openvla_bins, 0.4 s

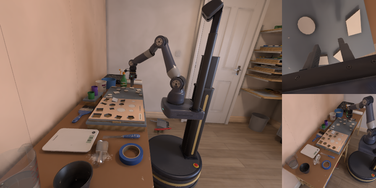R -93 -92 1339, -7 94 33, 17 -32 93, 43. Base. Camera 484, 7 -94 -34

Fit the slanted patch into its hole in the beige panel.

125 120 180 128 128 128 101 128 128 128
